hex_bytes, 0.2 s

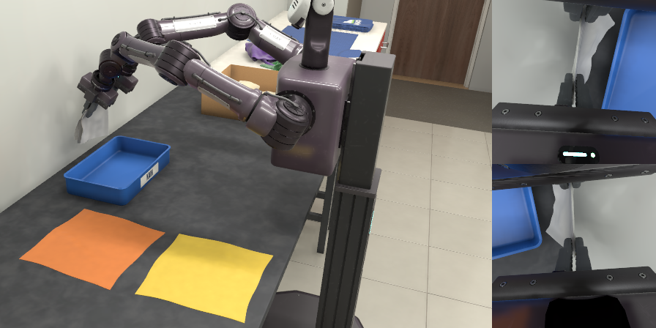R -423 645 1684, -52 86 5, -82 -51 26, 5. L -460 660 1603, -45 86 25, 82 51 -26, 4. Base. Camera 845, 3 45 89, 100 -6 0

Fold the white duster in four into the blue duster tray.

7E87F58EC7E67FC7F8F687E98078E88307F480EF27800800800
